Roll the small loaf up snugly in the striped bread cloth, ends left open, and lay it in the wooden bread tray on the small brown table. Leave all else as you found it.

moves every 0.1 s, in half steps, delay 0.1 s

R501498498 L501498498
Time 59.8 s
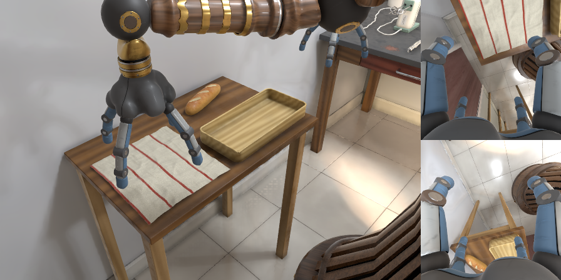C538 R609635554500600500464500407195t500390679i609500679m500609679r391500679e700565503 L467618397500600500536500593195t500610679i610500679m500390679r390500679e567556426

B503500500
L501500498 B511501500
B523503500
B533504500
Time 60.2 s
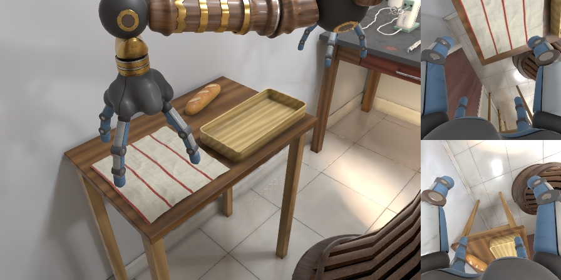C538 R606635555500600500464500407195t500390679i609500679m500609679r391500679e695565504 L464618398499600500536500593195t500610679i610500679m500390679r390500679e562555427

B540505500
B544505500
B545505500
B543505501
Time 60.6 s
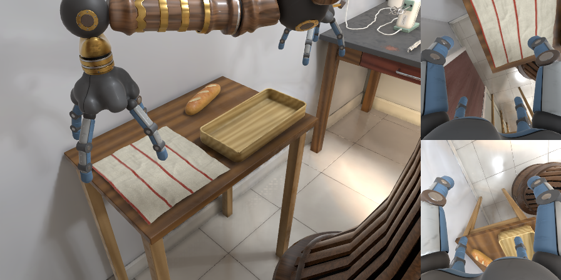C538 R583635561500600500464500407195t500390679i609500679m500609679r391500679e677565509 L441619403500600500536500593195t500610679i610500679m500390679r390500679e543555432

B537505501
B530504500
B520502500
B510501500
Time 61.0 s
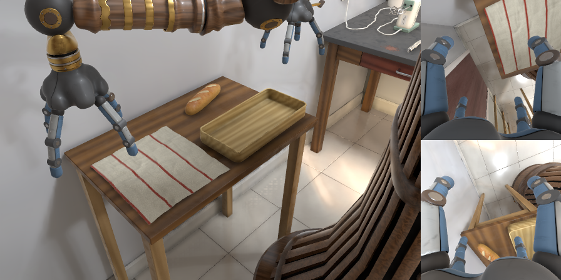C538 R571635564500600500464500407195t500390679i609500679m500609679r391500679e664564512 L429619406500600500536500593195t500610679i610500679m500390679r390500679e530556435

hold
hold
hold
hold
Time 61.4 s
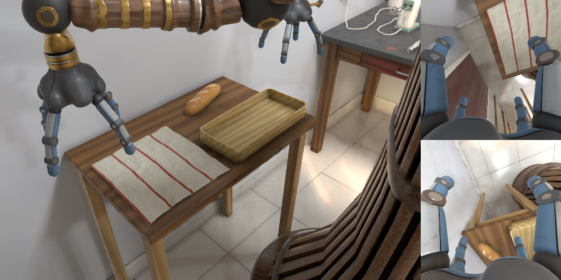C538 R573635563500600500464500407195t500390679i609500679m500609679r391500679e663564512 L431618406500600500536500593195t500610679i610500679m500390679r390500679e530556435

hold
R498496499 L498500499
R501486498e498488501 L501486498e500488500
R505470496e498472501 L503470497e500472500
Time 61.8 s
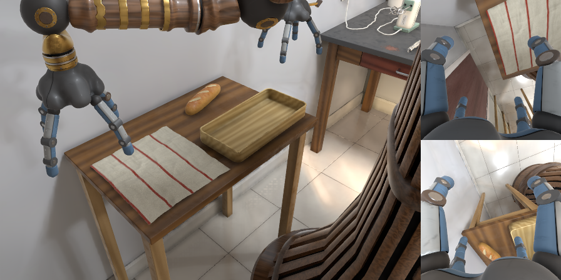C538 R571633564500600500464500407195t500390679i609500679m500609679r391500679e663564513 L430616406500600500536500593195t500610679i610500679m500390679r390500679e529555435

R505456496e499462502 L505456496e499460502
R503448497e497460505 L503448497e497456503
R499452498e495460504 L501452498e496456501
R499456498e495460504 L499458498e498456501
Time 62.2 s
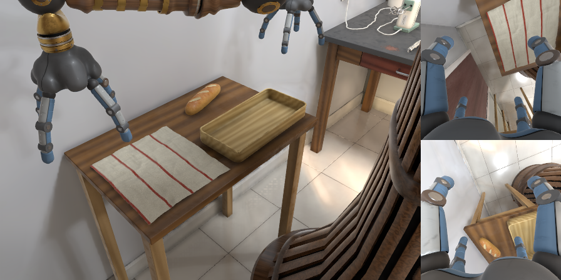C538 R572624564500600500464500407195t500390679i609500679m500609679r391500679e663555513 L430607406500600500536500593195t500610679i610500679m500390679r390500679e529545436

R499458498e497460503 L499460498e498458501
R501460498e496462501 L499460498e498460501
R501470496e496464499 L501468498e499462498
R501484496e496474499 Le501476498
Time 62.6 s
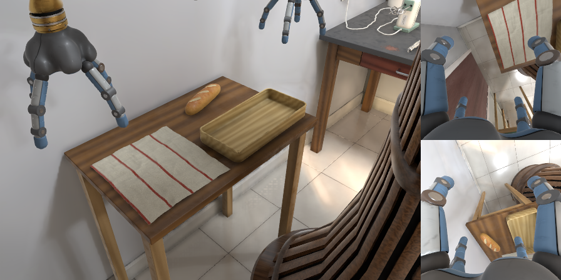C538 R572615564500600500464500407195t500390679i609500679m500609679r391500679e663546513 L430598406500600500536500593195t500610679i610500679m500390679r390500679e529537436

hold
hold
L501498498
hold
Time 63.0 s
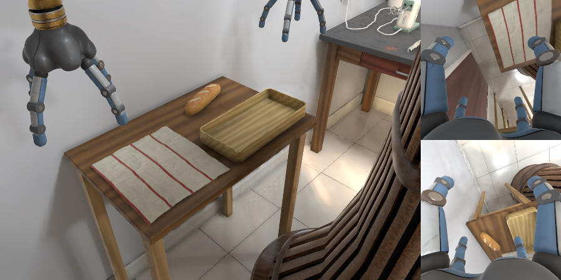C538 R572615564500600500464500407195t500390679i609500679m500609679r391500679e663545512 L430599406500600500536500593195t500610679i610500679m500390679r390500679e529536435

Rt500502500i499500500m500499500r501500500 Lt500498500i498500500m500502500r502500500
R496500493500502500500t500507500i493500500m500493500r507500500 L504502493500504500500t500493500i493500500m500507500r507500500
R486504487500506500500t500512500i488500500m500488500r512500500 L507508489500510500500t500488500i488500500m500512500r512500500
R473508479500512500500t500511500i489500500m500489500r511500500 L513516486502518499500t500489500i489500500m500511500r511500500
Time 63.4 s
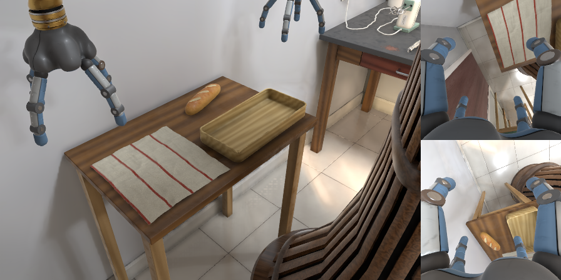C538 R570616562500600500461500408180t500400679i600500679m500600679r400500679e662546512 L431600405500600500541500591180t500600679i600500679m500400679r400500679e530537434

R463512473500516500500t500508500i489500500m500489500r511500500 L513524481501524498500t500492500i489500500m500511500r511500500
R453514468502518499500t500505500i489500500m500489500r511500500 L515528479501528498500t500495500i489500500m500511500r511500500
R445518462502520499500t500504500i489500500m500489500r511500500 L518530478503530497500t500495500i489500500m500511500r511500500
R442520459500522500500t500506500i489500500m500489500r511500500 L520532477503532497500t500494500i489500500m500511500r511500500
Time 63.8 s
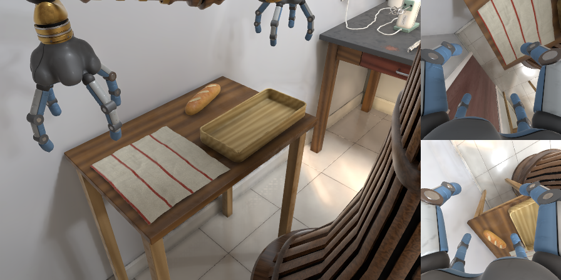C538 R560620556500600500449500414161t500407679i588500679m500588679r412500679e653552509 L434606402502600501558498581161t500592679i588500679m500412679r412500679e533542428

R442520461500524500500t500507500i489500500m500489500r511500500 L520532477501532498500t500493500i489500500m500511500r511500500
R442520461500524500500t500508500i489500500m500489500r511500500 L518530478501532498500t500492500i489500500m500511500r511500500
R440520459501522502500t500509500i489500500m500489500r511500500 L518530478503532497500t500491500i489500500m500511500r511500500
R440520459501522502500t500509500i489500500m500489500r511500500 L520532477503530497500t500491500i495500500m500505500r505500500
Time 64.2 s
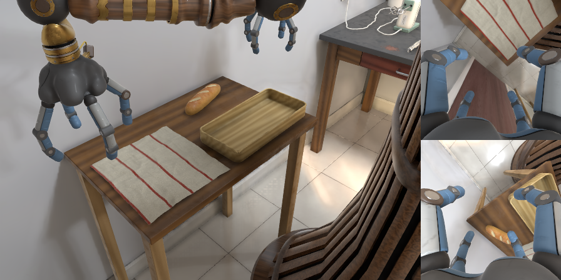C538 R547625548500600500434500425138t500417679i575500679m500575679r425500679e641558503 L438613397504600501577496564137t500583679i575500679m500425679r425500679e536549421

R442520459502524499500t500509500i495500500m500495500r505500500 L518532478501530498500t500491500i496500500m500504500r504500500
R442520461502524499500t500509500i495500500m500495500r505500500 L518530478501532498500t500491500e510520470
R440520459500522500500t500509500 L518530476503532497500t500498500i490500499m500510499r510500499e510518470
R442520461500522500500t500500499i494500499m500494499r506500499 L518532478503530497500i499500500m500501500r501500500e511520466
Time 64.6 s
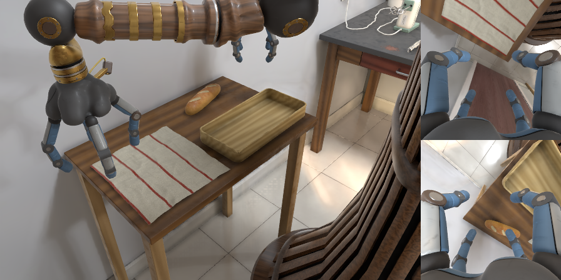C538 R531631538500600500420500440117t500430679i567500679m500567679r433500679e628563497 L442621392507600501591493540121t500573679i567500679m500433679r433500679e539554413

R442520461501524502500t500508498i484500497m500484497r516500497 L520532477501530498500t500498500e512520463
R442520459501524502500t500503500i501500500m500501500r499500500 L520532477501532498500e514518463
R440520459500524500500 L518530478504532499500e512518463
R441522461502522499500 L518530478504532499500
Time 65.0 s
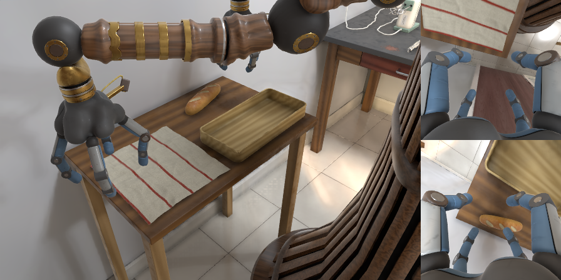C538 R518636530500600499410500456113t500433679i565500679m500565679r435500679e616566491 L446628387508600500598492517121t500571679i570500679m500430679r430500679e543558404

R441522461502522501500i503500500 L520532477503532497500
R442520465501522502500m500501500r499500500 L521532479501530498500
R441522471501520502500 L521532479501530498500
R443526483501516502500 L519530480503532497500
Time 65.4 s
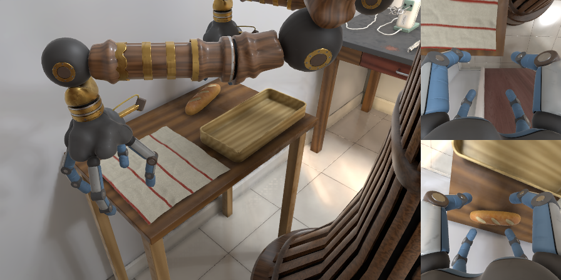C538 R506641523500600500405500470114t500433679i566500679m500567679r433500679e602567484 L450635384510599499599490495121t500571679i570500679m500430679r430500679e547562394

R444528496500512500500 L519530480503532497500
R452526508 L519528480501528498500
R463522515 L518524482501526498500
R473518516 L515520487502520499500e504504480
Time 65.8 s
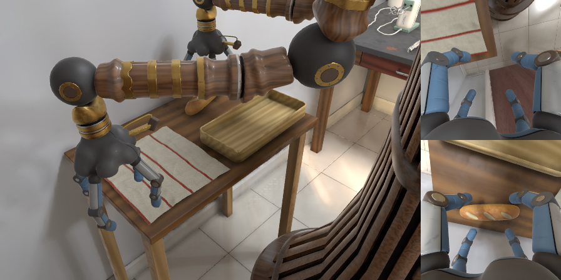C538 R494648525501600499403500475114t500433679i566500679m500567679r433500679e587566477 L454642379512599498595488470121t500571679i570500679m500430679r430500679e549565385

R483512513 L512514492502514499500e503502489
R492504509 L509506495500508500500
hold
hold
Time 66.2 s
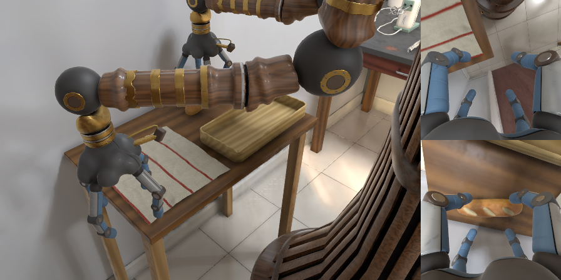C538 R492649526500600500403500475114t500433679i566500679m500567679r433500679e582565476 L454644378512599497593488465121t500571679i570500679m500430679r430500679e550566382

R502500499
hold
hold
L506498498
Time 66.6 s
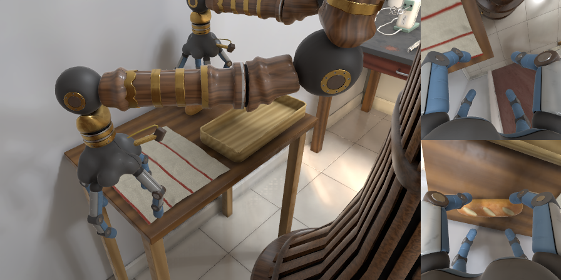C538 R492649526500600500403500475114t500433679i566500679m500567679r433500679e582565476 L454644378512599497593488466121t500571679i570500679m500430679r430500679e550565382

R504498499 L508498500
R506496498
hold
L504498499
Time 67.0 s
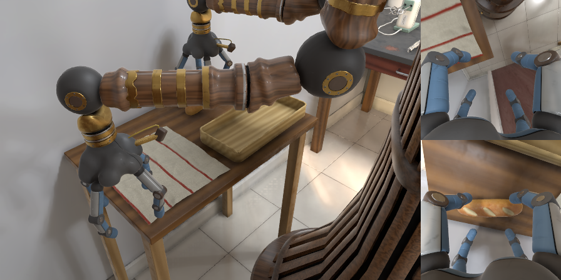C538 R493649526500600500403500475114t500433679i566500679m500567679r433500679e583565476 L455644378512599497593488466121t500571679i570500679m500430679r430500679e551566381

hold
R500502500t500503500i497500500m500497500r503500500
R499516502i495500500m500495500r505500500
R495532506t500512498i483500497m500483497r517500497
R493540506t500502500i497500500m500497500r503500500
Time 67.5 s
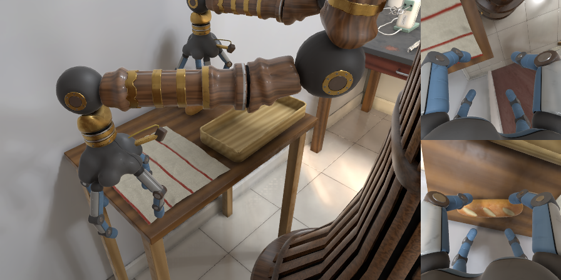C538 R492651527500600500403500475108t500436679i563500679m500563679r437500679e581565476 L455643378512599497593488466121t500571679i570500679m500430679r430500679e551566381

R495542506i503500500m500503500r497500500
R499538502i507500501m500507501r493500501
R502532499t500499500
R504528499
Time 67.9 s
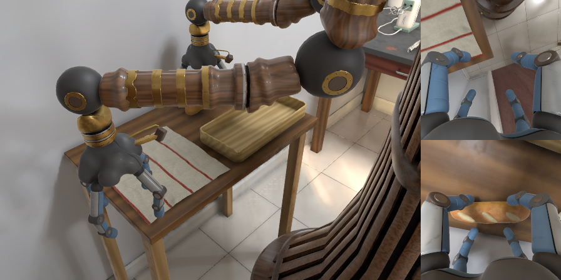C538 R491662528501600499403500475105t500437679i562500678m500562679r438500679e577564476 L455644378512599497593488466121t500571679i570500679m500430679r430500679e551566381

R502526499
R502514499
R502502499
hold
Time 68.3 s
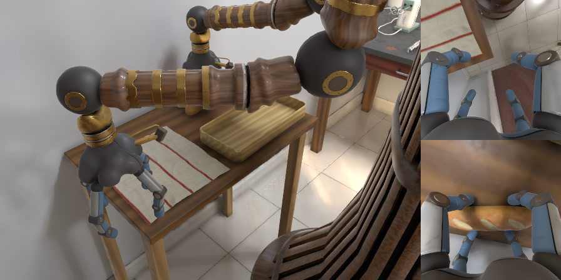C538 R491665528500600500403500475105t500437679i562500678m500562679r438500679e576563476 L455643378512599497593488466121t500571679i570500679m500430679r430500679e551566381

hold
Rt500506500i495500500m500495500r505500500 L504498501502506499500t500494500i494500500m500506500r506500500
Rt500511500i489500500m500489500r511500500 L504498501501514498500t500489500i489500500m500511500r511500500
Rt500512500i489500500m500488500r512500500 L506498498501520498500t500488500i488500500m500512500r512500500
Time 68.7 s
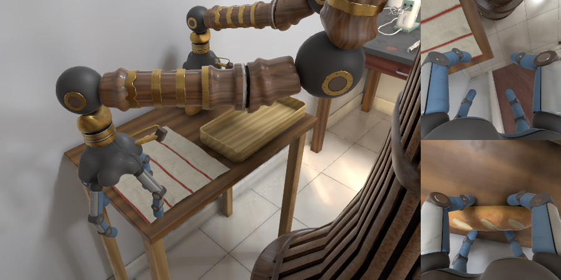C538 R491665528500600500403500475091t500445679i556500678m500556679r444500679e576564476 L455643378513599497590487459106t500563679i563500679m500437679r437500679e550566381

Rt500512500i489500500m500488500r512500500 L504498499502526499500t500488500i488500500m500512500r512500500
Rt500501500i499500500m500499500r501500500 L502500499502530499500t500487500i488500500m500512500r512500500
Rt500502498i496501498m501496498r505498498 L504500499501532498500t500487500i487500500m500513500r513500500
Rt500505497i492501497m501491497r509498497 L504498501501534498500t500487500i487500500m500513500r513500500
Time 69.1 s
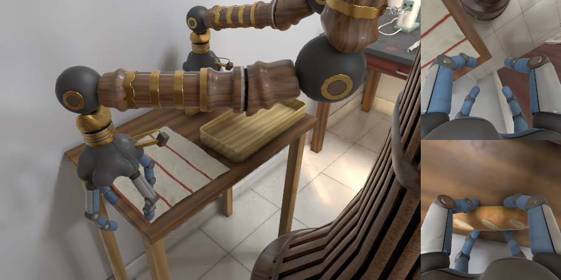C538 R491665528500600500403500475084t500448678i552499678m499552678r447501679e576564476 L455644378514599495578486439075t500547679i548500679m500452679r452500679e550566377

Rt500508498i490501497m501489497r511498497 L502498501501534498500t500487500i487500500m500513500r513500500
Rm501491498 L502498499501532498500t500494500i493500500m500507500r507500500
Ri492502498m502492498 L502498501501532498500t500495500i494500500m500506500r506500500
Rt500505498r509497497 L504498499502532499500t500496499i496500499m500504499r504500499
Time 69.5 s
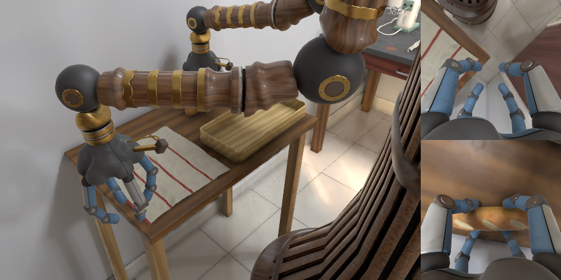C538 R491665528500600500403500475078t500451678i549499677m499549678r450501678e576564476 L455643378514599493559486421055t500537679i538500679m500462679r462500679e549566377

R502496499 L504498499502534499500t500493498i492500497m500508497r508500497
R502484499i493503499r508497498 L504498499501534498500t500500499i498500500m500502500r502500500
R501468498e502500493 L502498501503532497500
R501452498e507502494 L502498501503532497500t500503501
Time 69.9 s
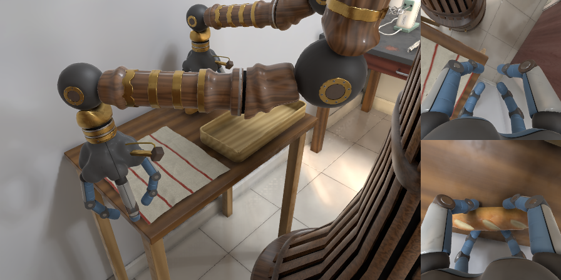C538 R491661527500600500403500475077t500451678i549500678m499548678r451501677e577564475 L455643378514599491536487408051t500535678i535500679m500465679r465500679e549566375

R503438495e512502497 L504498501501532498500
R499432482500502500500 L504500499501532498500
R491434463500504500500 L504498499501532498500
R481458437500506500500 L502498499502530499500
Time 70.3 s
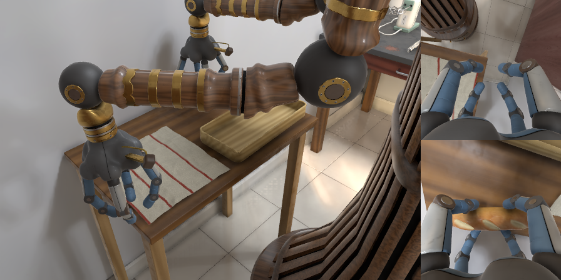C538 R489647522499600501403500477077t500452677i549500678m499548678r451500677e582565475 L455643378513598489512487402052t500536679i536500679m500464679r464500679e549566374

R474484414500508500500t500504499m503494498r506497498 L502500499502528499500
R471496400499508498500 L502500499500522500500
R472498400498510499500i494501498 L502498499500514500500
R472498400498510501500m503495499r506497499
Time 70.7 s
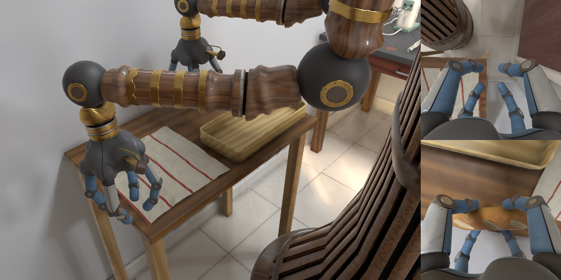C538 R483646500500600500401500484077t500451678i549500678m500548677r451500677e583565472 L455643378512598487497488401052t500536679i536500679m500464679r464500679e550567372

R471500402498508501500
R471498402498508501500e477492465 L504498501500500500500
R472498400500510500500
R472498400500510500500
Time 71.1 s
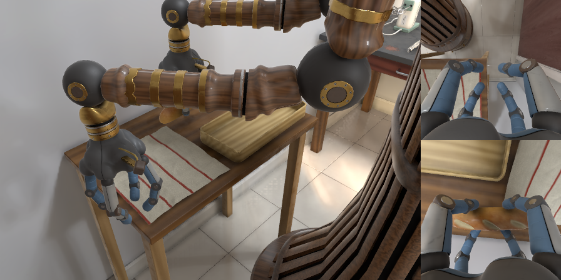C538 R477646480500600501400500490077t500451678i548499677m500548678r451500678e579564466 L455643378512598487497488401052t500536679i536500679m500464679r464500679e550566372

R471498402498508501500
R473498402498508501500
R474498404500510500500
R472500404500510500500
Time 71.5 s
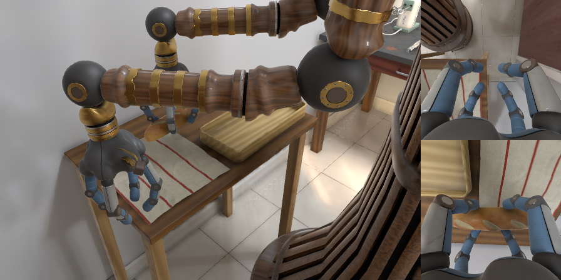C538 R470646458500600501400500498077t500451678i548499677m500548678r451500678e573561458 L455644378512598487497488401052t500536679i536500679m500464679r464500679e550566372

R474504405498508501500e462478451
R477520415499504502500
R482534430499502502500r506496498
R488536453
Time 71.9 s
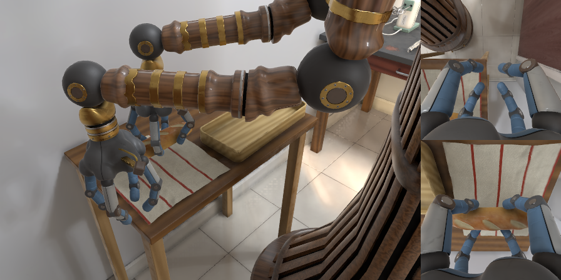C538 R464651439500600500400500502077t500451678i548499677m500548678r451500678e565556448 L455644378512598487497488401052t500536679i536500679m500464679r464500679e550567372

R494528473
R499514490
hold
R502498501500500500500
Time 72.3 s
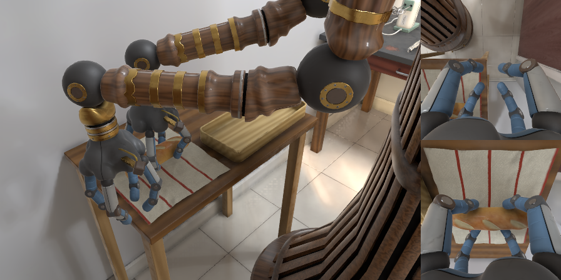C538 R463655435500600500400500502077t500451678i548499677m500548678r452499677e562555447 L455643378512598487497488401052t500536679i536500679m500464679r464500679e550567372

hold
R502496501
hold
R502500501
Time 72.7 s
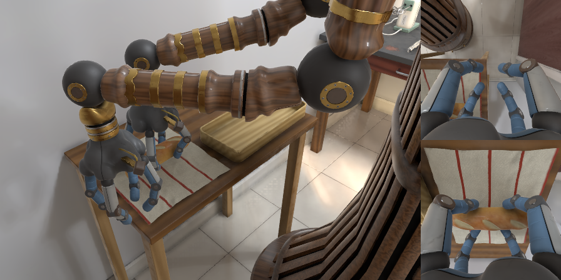C538 R463655435500600500400500502077t500451678i548499677m500548678r452499677e562554447 L455644378512598487497488401052t500536679i536500679m500464679r464500679e550567372

R502514501
R502526501
R502530501
R502530501
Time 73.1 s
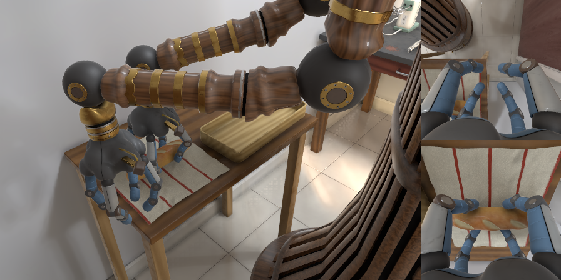C538 R463660435500600500400500502077t500451678i548499677m500548678r452499677e560553447 L455643378512598487497488401052t500536679i536500679m500464679r464500679e550567372

R502526501
R504518501
R504508501
hold
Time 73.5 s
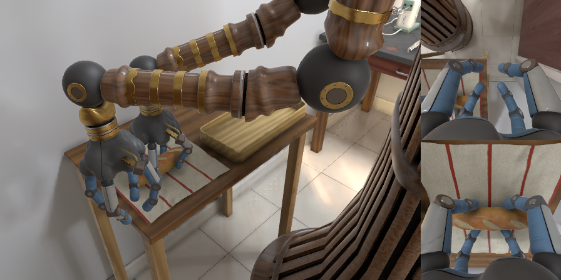C538 R463665435500600500400500502077t500451678i548499677m500548678r452499677e558553447 L455643378512598487497488401052t500536679i536500679m500464679r464500679e550567372

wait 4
R503498503
hold
Ri494501498m504495498
hold
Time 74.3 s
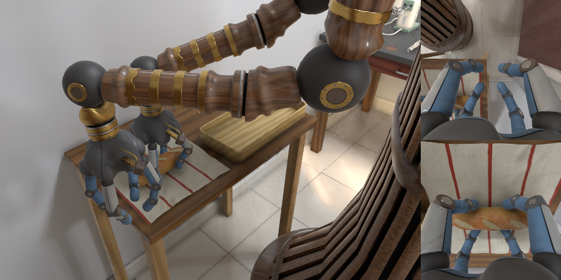C538 R463665436500600500400500502077t500451678i548499677m500548678r452499677e558553447 L455644378512598487497488401052t500536679i536500679m500464679r464500679e550567372

hold
Rt500502499i497501499m502498499r503498499
Rt500501500i500501500m499500500r499500500
Rt500499500i501501500m500501500
Rt500498500i502501500m500502500r498500500
Rt500498500i502501500m501502500r498499500
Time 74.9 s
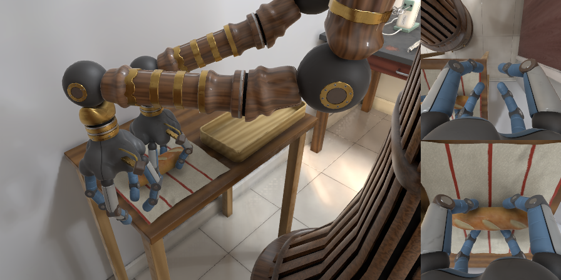C538 R463665436500600500400500502080t500450678i550499677m499549677r450500678e558553447 L455644378512598487497488401052t500536679i536500679m500464679r464500679e550567372

Rt500497500i503501500m501503500r497499500
Rt500493501i507501501m501508501r493499501
Rt500492501i509501501m501510501r492500501
Rt500495501i506501501m500507501r495500501
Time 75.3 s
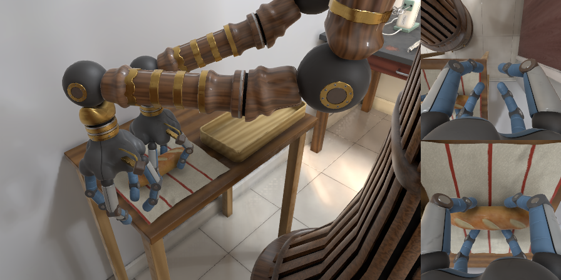C538 R463665435500600500400500502097t500442679i558500678m500558678r442500678e558553447 L455643378512598487497488401052t500536679i536500679m500464679r464500679e550567372

hold
hold
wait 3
R502490501
R502474501
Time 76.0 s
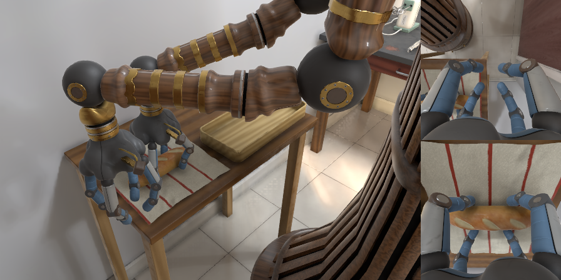C538 R463664436500600500400500502099t500441679i559500679m500559679r442500679e558553447 L455644378512598487497488401052t500536679i536500679m500464679r464500679e550567372

R502458501
R504448501
R502448499
R502456499
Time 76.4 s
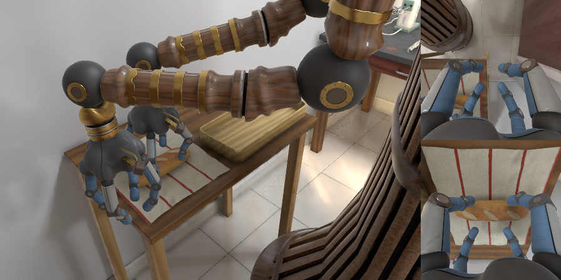C538 R463653435500600500400500502099t500441679i559500679m500559679r441500679e563555448 L455643378512598487497488401052t500536679i536500679m500464679r464500679e550567372

R502472501
R502488501
R502496501
hold
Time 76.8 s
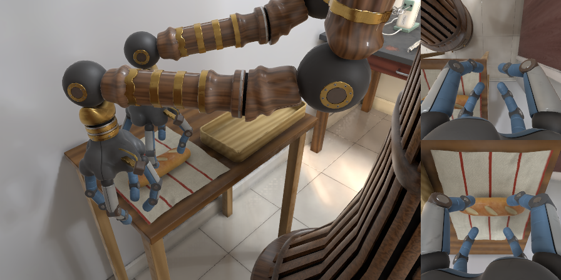C538 R463651435500600500400500502099t500441679i559500679m500559679r441500679e564555448 L455644378512598487497488401052t500536679i536500679m500464679r464500679e550567372

hold
R512498499t500506500i495500500m500495500r505500500 L507502504
R524500497498500499500t500512500i489500500m500489500r511500500e514504498 L511504509
R536502496497500497500t500513500i489500500m500489500r512500500 L516508512
R548504492497500497500t500513500i489500500m500489500r512500500 L519510515
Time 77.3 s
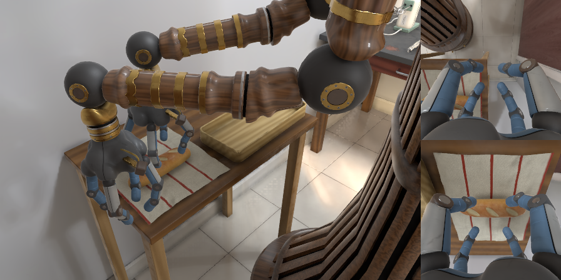C538 R467651435501600499400501502079t500452679i551500679m500551679r450500679e568557448 L457645380512598487497488401052t500536679i536500679m500464679r464500679e551567369

R556506492495500497500t500512500i489500500m500489500r512500500 L524514518
R562506490494500495500t500506500i489500500m500489500r511500500 L526518526
R566506491494500493500t500505500i495500500m500495500r505500500 L530520524
R566506491494500493500i495500500m500495500r504500500 L531522526
